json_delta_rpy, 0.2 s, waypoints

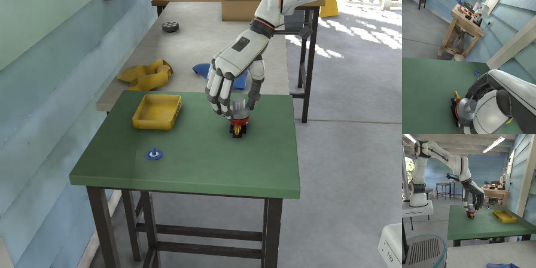R 411 -468 921, 0 -1 -100, 91 42 0, 50, tips 20 31 176, 30 103 178, 5 102 178, -18 98 173, -39 101 155. Camera 602 472 1458, -8 -84 -54, -99 12 -4

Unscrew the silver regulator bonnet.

{"arm": {"position": {"x": 0.2, "y": 0.3, "z": 0.9}, "rotation": {"roll": 1.0, "pitch": 0.3, "yaw": 21.5}, "grip": 0.27, "thumb": {"thumb_x": 0.0, "thumb_y": 1.0, "thumb_z": 0.0}, "index": {"index_x": 0.0, "index_y": -1.0, "index_z": 0.0}, "middle": {"middle_x": 0.0, "middle_y": -1.0, "middle_z": 0.0}, "ring": {"ring_x": 0.0, "ring_y": -0.1, "ring_z": 0.0}, "little": {"little_x": 0.1, "little_y": -0.2, "little_z": 0.0}}}
